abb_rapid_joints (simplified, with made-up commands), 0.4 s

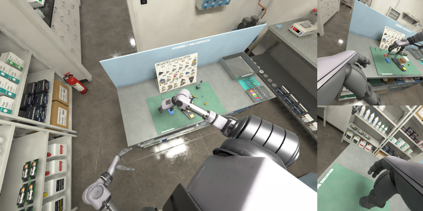R joints -16 29 113 53 -66 -44, 361 -312 169, 0 0 -100, 64 77 0, 64, tips 15 7 124, 24 87 126, 5 86 126, -11 40 66, -27 38 59. L joints -14 6 120 60 -90 8, 298 93 244, -50 -67 -55, -86 47 21, 96, tips 15 12 123, 26 -105 124, 5 -106 125, -16 -106 122, -40 -102 103. Torso joints 752. Base. Head -48 66. Camera 200 -44 962, 27 -30 -91, -74 -67 0
T_ROB_R: MoveAbsJ [-16.2,28.9,112.5,52.6,-65.5,-44.0], v10, fine, tool0;
T_ROB_R: g_MoveTo 64.4;
T_ROB_R: Set_thumb [14.7,7.1,124.5];
T_ROB_R: Set_index [24.1,86.7,125.5];
T_ROB_R: Set_middle [5.0,86.2,125.7];
T_ROB_R: Set_ring [-11.3,40.1,65.6];
T_ROB_R: Set_little [-27.1,38.0,59.1];
T_ROB_L: MoveAbsJ [-14.0,5.9,119.9,60.0,-90.1,7.8], v10, fine, tool0;
T_ROB_L: g_MoveTo 96.0;
T_ROB_L: Set_thumb [15.0,12.0,123.1];
T_ROB_L: Set_index [25.9,-105.5,124.4];
T_ROB_L: Set_middle [5.0,-106.2,125.3];
T_ROB_L: Set_ring [-16.1,-106.3,121.7];
T_ROB_L: Set_little [-39.7,-102.0,103.2];
Set_torso [752.3];
Set_base [0.0,0.0,0.0];
Set_head [-48.0,66.0];

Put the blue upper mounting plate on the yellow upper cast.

T_ROB_R: MoveAbsJ [-22.8,19.4,112.0,20.8,-50.6,-4.9], v400, fine, tool0;
T_ROB_R: g_MoveTo 64.9;
T_ROB_R: Set_thumb [14.5,7.1,124.5];
T_ROB_R: Set_index [23.9,86.6,125.5];
T_ROB_R: Set_middle [5.0,86.4,125.7];
T_ROB_R: Set_ring [-11.6,40.8,65.0];
T_ROB_R: Set_little [-27.4,38.0,58.8];
T_ROB_L: Set_index [25.9,-105.4,124.4];
Set_base [-0.1,-0.1,0.0];
